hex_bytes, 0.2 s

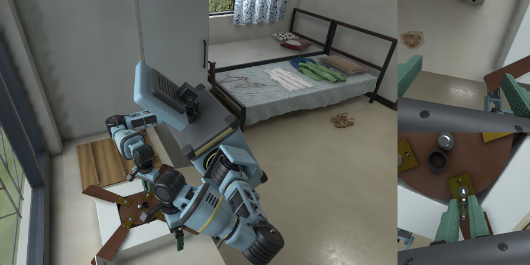R -232 966 920, -1 100 1, -90 -2 44, 14. L -78 784 560, 0 100 0, -39 0 92, 110. Base. Camera 1089, 0 58 82, 100 0 0

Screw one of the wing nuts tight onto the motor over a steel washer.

8057EE8277FE8017EFEFD800800800800800800000800800800
